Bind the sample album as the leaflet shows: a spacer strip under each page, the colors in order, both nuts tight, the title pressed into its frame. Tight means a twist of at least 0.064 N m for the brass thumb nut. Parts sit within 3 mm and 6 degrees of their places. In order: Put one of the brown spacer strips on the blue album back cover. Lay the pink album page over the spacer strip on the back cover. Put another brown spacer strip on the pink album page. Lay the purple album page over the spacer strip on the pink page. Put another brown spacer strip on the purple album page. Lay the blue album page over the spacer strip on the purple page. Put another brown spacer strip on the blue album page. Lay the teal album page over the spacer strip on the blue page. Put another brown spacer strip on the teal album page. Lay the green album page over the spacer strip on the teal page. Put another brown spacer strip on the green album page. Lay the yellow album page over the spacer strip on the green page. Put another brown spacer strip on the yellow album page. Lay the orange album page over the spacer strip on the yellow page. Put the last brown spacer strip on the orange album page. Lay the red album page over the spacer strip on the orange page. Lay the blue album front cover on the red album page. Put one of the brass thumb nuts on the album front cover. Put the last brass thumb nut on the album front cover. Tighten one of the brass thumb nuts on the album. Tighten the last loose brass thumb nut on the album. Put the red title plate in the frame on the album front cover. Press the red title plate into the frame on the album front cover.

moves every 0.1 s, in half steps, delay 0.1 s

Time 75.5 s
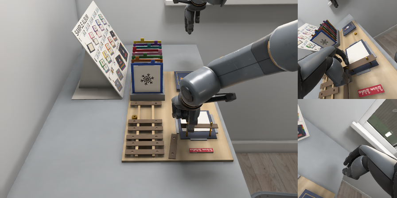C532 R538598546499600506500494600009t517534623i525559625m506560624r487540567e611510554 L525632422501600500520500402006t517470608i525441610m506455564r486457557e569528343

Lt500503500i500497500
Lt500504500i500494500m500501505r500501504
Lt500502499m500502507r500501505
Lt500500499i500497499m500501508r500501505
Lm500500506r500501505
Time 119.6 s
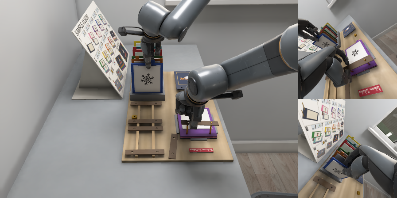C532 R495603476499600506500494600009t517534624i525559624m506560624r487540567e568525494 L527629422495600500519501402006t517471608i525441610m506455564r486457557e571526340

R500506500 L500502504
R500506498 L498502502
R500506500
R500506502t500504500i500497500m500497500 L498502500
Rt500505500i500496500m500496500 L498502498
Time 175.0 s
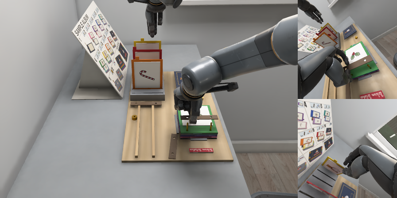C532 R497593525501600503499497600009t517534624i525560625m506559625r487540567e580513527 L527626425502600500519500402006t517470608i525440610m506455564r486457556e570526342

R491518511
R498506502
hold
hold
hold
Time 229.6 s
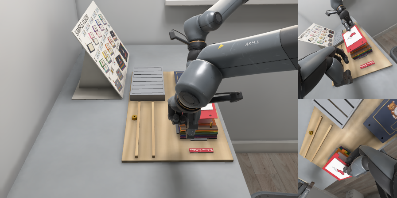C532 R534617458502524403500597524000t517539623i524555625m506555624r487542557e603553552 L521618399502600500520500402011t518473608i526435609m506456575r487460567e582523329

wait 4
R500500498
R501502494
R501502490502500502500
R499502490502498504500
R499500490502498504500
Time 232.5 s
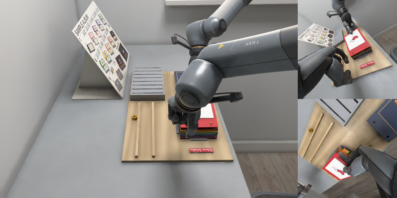C532 R534621454502527404495596527000t517539623i524555625m506554624r487542557e601555550 L521618399502600500520500402011t518473608i526435609m506456575r487460567e582523329

hold
R500500500
hold
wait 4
R500500502t503514495i499491497m500493496r500501500
Rt501505499i500497499m500497499 L502500504t500498500i500503500
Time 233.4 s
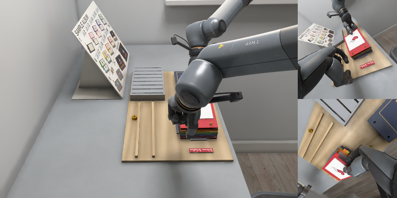C532 R534621454502527404495596527000t517539623i524555625m506554624r487542557e601556550 L521618399502600500520500402011t518473608i526435609m506456575r487460567e582523329

R500500504t500499500i500501500m500501500r500499500 L504504519500490500500t500499499i500502499
Ri500501500r500499500 L506508537500480500500t500496498i500505498m500500498r500500498
R502498504t500499500i500502500m500502500 L507508549500476502500t500497500i500502500m500500501r500500501
R501498506t500498500i500502500m500503500 L507508553500476502500t500498499i500503499m500500499r500500499
R499498506t500495500i500505500m500506500r500500501 L509506551500476502500t500500501i500500501m500500501r500500501e477478530
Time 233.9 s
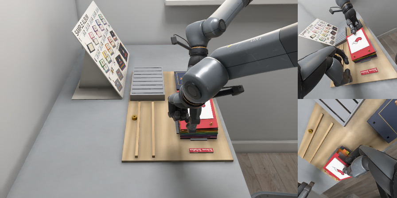C532 R534621454502527404495596527004t517537624i524558625m506556625r487541557e601556550 L522619407502600500534499406005t518469607i525439608m506456574r487460566e579520332

R499498510t500494500i500505500m500506500r500499505 L511506549500476500500t500500499i500502500e484502517
R501496514r500499507 L513508550502478500500t500496499i499505498m500500498r500500498e494540495
R500494516r500499507 L511510547502476500500t500500501i500499501m500500501r500500501e499566486
R500492520r500500505 L511510553502470500500i500498501r500500501
R501494528t500501500i500499500r500500503 L510510565500466502500m500500501
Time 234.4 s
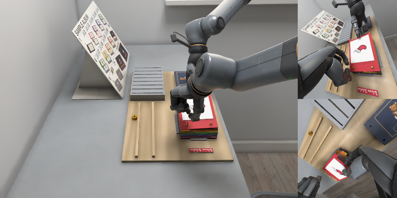C532 R534620458502527404495596527015t517531624i525563625m506563625r487540564e603554551 L525622421503600500553498416002t518468607i525441608m506456574r487460566e576525335

R502498544m500499500r500500502 L511512575500462502500i500498500
R502500560500500500500 L512512578502462502500i500499500
R504504581502500498500 L513512576502462502500
R504506597504500498500 L515512576502462502500e470558557
R503508607504502498500t500499500 L515512576500462502500
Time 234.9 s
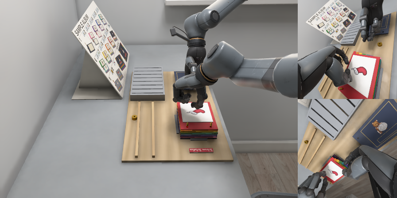C532 R534620474502528404496596528014t517532624i525562625m506562625r487540566e609551556 L528625441502600500579499438006t518469608i525438609m506456575r487460567e570545342

R505508609e534476520 L513512576500462500500
R505508609502500498500 L513512576500462500500
R505508607504500498500 L515514574500462502500
R505508607504500498500 L516514576500464502500
R505508607504502498500 L515512576500464500500e490530600
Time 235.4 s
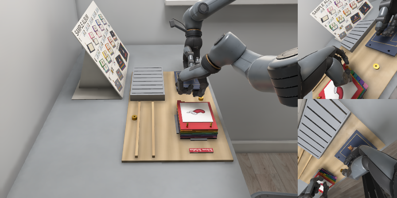C532 R536622503501531405497595531014t517531624i525562625m506562625r487540566e617546560 L531628461501600500595499470006t518469608i525438609m506456575r487460567e564558363

R503508607504502498500 L513512574500462500500
R506510605504500498500 L513512574500464502500
R505514589 L515514574500464500500
R503516567502500500500 L515512574500464500500
R502514536 L514516562500470502500
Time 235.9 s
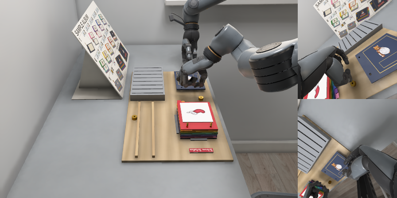C532 R536625530501533406499594533014t517531624i525562625m506562625r487540566e620546561 L535632482502600500600498505006t518469608i525438609m506456575r487460567e564567390

L511520547500478502500e525508573
L506514525500486500500
L501504506
hold
hold
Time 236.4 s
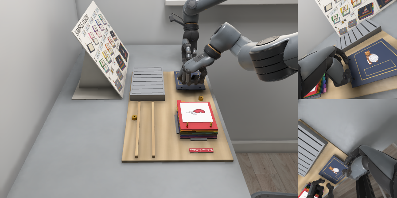C532 R537627533501534406499594534014t517531624i525562625m506562625r487540566e620547561 L536635490501600500598499519006t518469608i525438609m506456575r487460567e569569406

L500500500
hold
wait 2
L500500500
L498504500
L498508500
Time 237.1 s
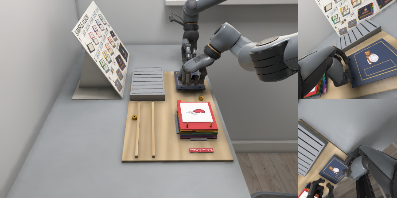C532 R536627533501534406499594534014t517531624i525562625m506562625r487540566e620547561 L536635490501600500598499519006t518469608i525438609m506456575r487460567e569569406

L500510500
L500510502
L498510502
L498508500
L500506500
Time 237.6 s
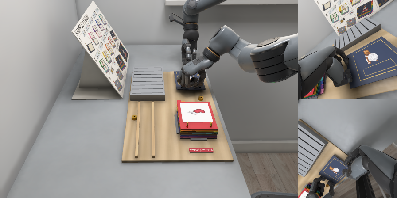C532 R537627533501534406499594534014t517531624i525562625m506562625r487540566e620547561 L536638490501600500598499519006t518469608i525438609m506456575r487460567e570570407

L500504500
L500504498
L500506498
hold
L500504500
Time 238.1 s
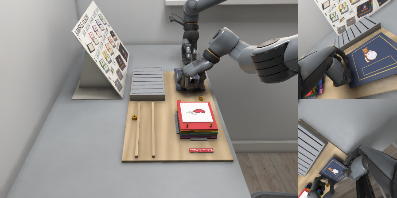C532 R537627533500534406499594534014t517531624i525562625m506562625r487540566e620547561 L536640490501600500598499519005t518469608i525438609m506456575r487460567e571571407

L500504500t499500500
L500504500
L500504500
hold
L500502500
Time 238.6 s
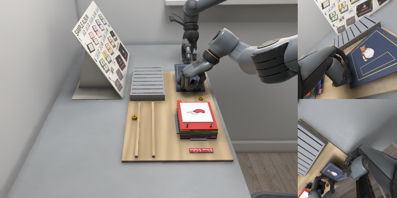C532 R537627533500534406499594534014t517531624i525562625m506562625r487540566e620547561 L536640490501600500598499519005t517469608i525439609m506456575r487460567e571571407

L500504500t501500500
hold
L500500500
Lt501499500
L500500500
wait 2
Li500499501
R500500498 Lt499500500
R501500486502500498500
R501502474
R499504470502502498500
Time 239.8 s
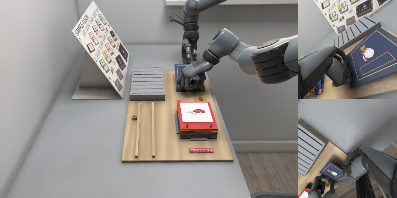C532 R537627532501535406499594535014t517531624i525562625m506562625r487540566e620547561 L536640490501600500598499519005t517468608i525438609m506456575r487460567e571571407

R499508470
R501508470
R501508474
R500504484
hold
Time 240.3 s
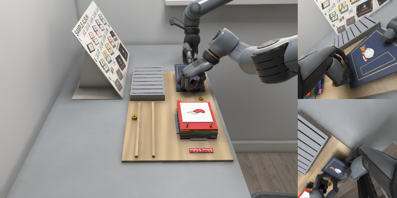C532 R537629524500535406500594535014t517531624i525562625m506562625r487540566e620547561 L536640490501600500598499519005t517468608i525438609m506456575r487460567e571571407

R500500500
Rt500504500i500495500m500496500
Rt500506500i499493500m500495500
Ri499493499m500495500
Rt500505500i499492499m500495500
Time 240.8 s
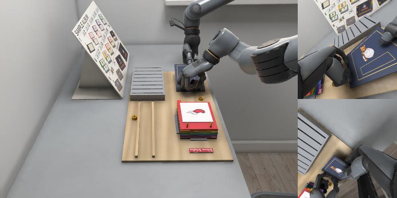C532 R537629523500535406500594535006t517535624i524557625m506558625r487540566e620547561 L536640490501600500598499519005t517468608i525438609m506456575r487460567e571571407

Rt500505500m500495500
Rt500505500i500499500m500495500
Rt500505498i500497499m500498499
Rt501512495i499494497m500496497r500500498
Rt502518492i499489496m500492495r500500497
Rt502519492i499489495m500491495
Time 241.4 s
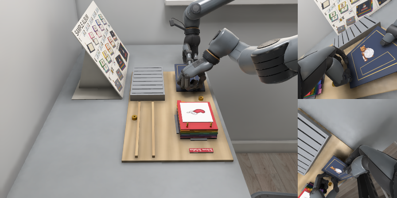C532 R537629523500535406500594535000t517538624i524554625m506554625r487540566e620547561 L536640490501600500598499519005t517468608i525438609m506456575r487460567e571571407

Rr500500497
Rt503518493r500500497
Ri499489496
Rr500500497
hold
hold
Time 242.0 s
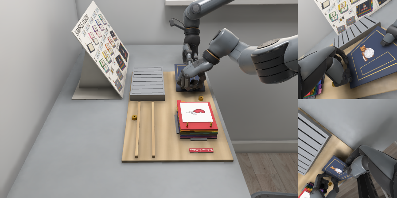C532 R537629523500535407500593535000t517539623i524553625m506554624r487540560e620547561 L536640490501600500598499519005t517468608i525438609m506456575r487460567e571571407

Rr500501498
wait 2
Rr500501498
L500500500i500498500
L500494500
L500488500
L500482500i500501500
L498474498500502500500t500505500i500497500
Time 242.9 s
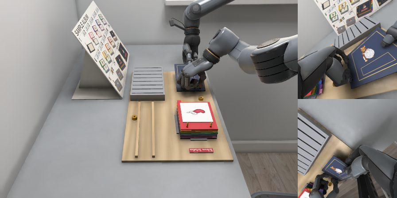C532 R537629523500535406500594535000t517539623i524553625m506554624r487542556e620547561 L536639490501600500598499519005t517468608i525437609m506456575r487460567e571571407

L495460493500504500500
L485456486500510500500
L467472473500524500500
L454490461500534500500
L448500457500536500500e475476433
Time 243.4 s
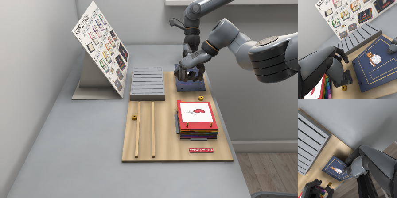C532 R537629523500535406500594535000t517539623i524553625m506554624r487542556e620547561 L532631487501600500600499510012t517473607i526434609m506456575r487460567e566567400

L448500457500536500500
Rt503517493m500492496r500501500 L448500457500536500500
R500492498 L448500457500536500500
R499476494 L448500457500536500500
R496460480496498500500 L448500457500536500500
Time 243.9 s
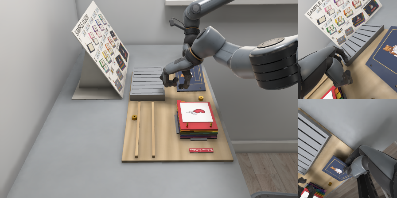C532 R537628523500535406500594535000t517539623i524553625m506554624r486543556e620547561 L518631475501600500597499476012t517473608i526434609m506456575r487460567e562562383

R493452453492498501500 L450500457502536500500
R489452429490500501500 L448500457502536500500e494470461
R488454414488500499500 L450500457500536500500
R489458408490498499500 L448498457500536500500
R493474405494498499500 L448500457500536498500
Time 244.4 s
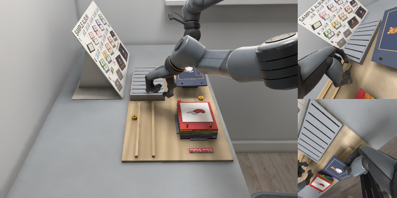C532 R535616509501529404500596529000t517539623i524553625m506553624r486543556e619544561 L504631464501600500583499444012t517473608i526434609m506456575r487460567e560555372

R496486399496500500500e479504492 L446500456500536498500
R498496397e469510487 L448500457500536500500
R500500400e469516485 L448498457500536502500
R502502398e468518483 L448498457500536500500
R502502402e466518480 L455506463500532500500
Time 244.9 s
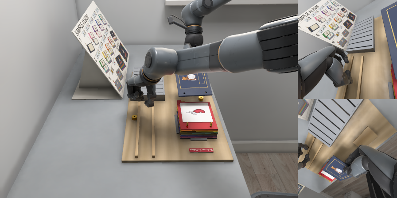C532 R534613482501526404500596526000t517539623i524553625m506553624r486543556e613547559 L490631452501600500560499420012t517473608i526434609m506456575r487460567e558546372

R501506414e466520478 L474528475500524500500
R499508428e470520479 L485536486500514500500
R500512444e472518479 L494522495
R500512462 L500506500498502500500
R502508482 L502498500
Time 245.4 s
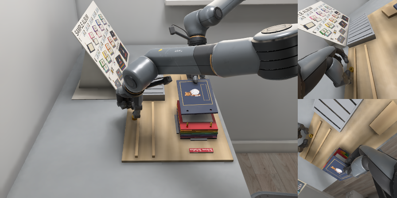C532 R534614460501526404500596526000t517539623i524553625m506553624r486543556e604552553 L483636446501600501544500410012t517473608i526434609m506456575r487460567e559553378

hold
hold
hold
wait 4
Ri499489495m500493497
hold
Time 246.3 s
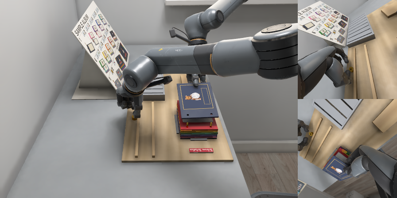C532 R534616458501526404500597526000t517539623i524553625m506553624r486543556e603553552 L483636446501600500544499410012t517473608i526434609m506456575r487460567e559553378

hold
R500500498
R501502494
R501504490
R501504488
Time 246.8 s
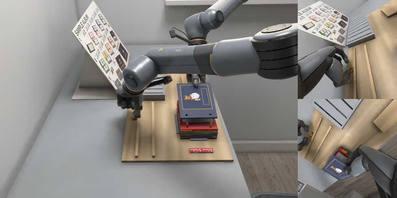C532 R534616458501526403500597526000t517539623i524553625m506553624r486543556e603553552 L483636446501600500544499410012t517473608i526434609m506456575r487460567e559553378

R501504488
R501504490500502500500
R501504490
R501504490
R501504490
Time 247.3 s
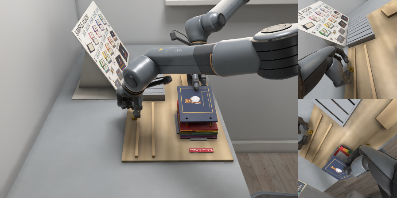C532 R534617455500526403500597526000t517539623i524553625m506553624r486543556e602554551 L483636446501600500544499410012t517473608i526434609m506456575r487460567e559553378

R501504494
R500504498
R500506502
hold
R502502502
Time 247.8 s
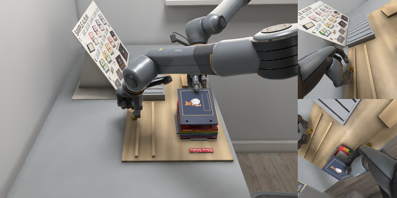C532 R534618453500526404500596526000t517539623i524553625m506553624r486543556e601555550 L483636446501600500544499410012t517473608i526434609m506456575r487460567e559553378

R502502500
R502502498
R500502498
hold
R498502500
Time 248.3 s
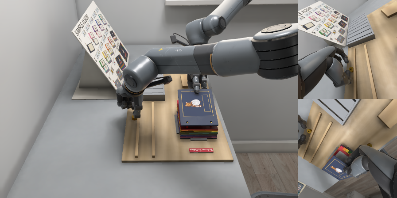C532 R534619453500526403500597526000t517539623i524553625m506553624r486543556e601555550 L483636446501600500544499410012t517473608i526434609m506456575r487460567e559553378

R500502502t504517494
R500504502
R502504500
R502504498
R500504498
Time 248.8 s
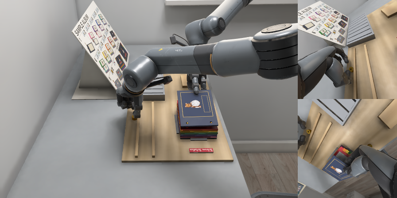C532 R534620454500526403500597526000t517539623i524553625m506553624r486543556e601556550 L483636446501600500544499410012t517473608i526434609m506456575r487460567e559553378

R498504498
hold
hold
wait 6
Rt502511496i499493497m500496498
R500498500t500502500i500499500m500499500
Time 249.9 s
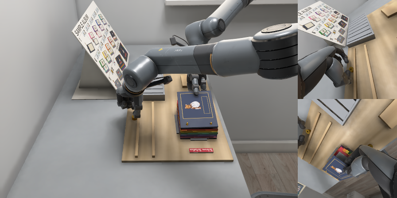C532 R534621453500526403500597526000t517539623i524553625m506553624r486543556e601556549 L483636446501600500544499410012t517473608i526434609m506456575r487460567e559553378

R500498502t500499500i500501500m500501500
R500498504t500499500i500501500m500502500
Rt500498500i500502500m500502500
R501498506t500498500i500502500m500503500
R500496516t500493500i501508500m500507500r500499503
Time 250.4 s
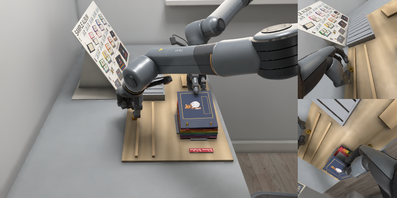C532 R534620454500526403500597526003t517536624i524556625m506555625r486543556e601556550 L483636446501600500544499410012t517473608i526434609m506456575r487460567e559553378

R501492526t500495500r500498506
R501492530m500505500r500497507
R501492532i500502500r500498506
R506490545r500499505
R508486559r500500503
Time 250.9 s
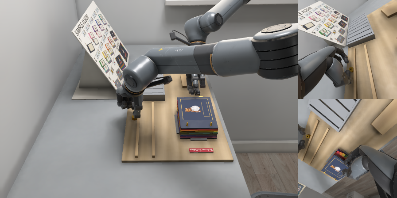C532 R534619461500526403500597526015t517531624i525563625m506562625r487540564e604554552 L483636446501600500544499410012t517473608i526434609m506456575r487460567e559553378

R512482580
R515478596e547460531
R518476604e549456529
R515476606e550458525
R516478604500500500500
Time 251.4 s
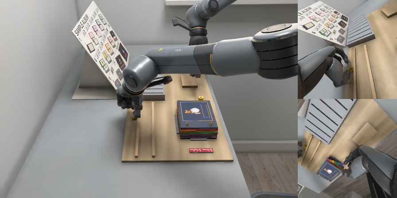C532 R538613485500526404500596526015t517531624i525563625m506562625r487540566e615545560 L483636446501600500544499410012t517473608i526434609m506456575r487460567e559553378

R516476602
R516476604
R516476604
R516478602
R514480598
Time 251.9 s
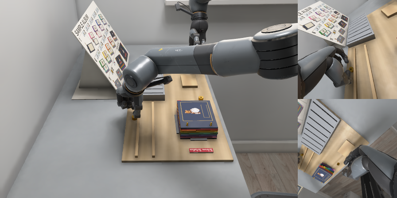C532 R542607514500526403500597526015t517531624i525563625m506562625r487540566e626536564 L483636446501600500544499410012t517473608i526434609m506456575r487460567e559553378

R514490582
R510498559
R505504531
hold
hold
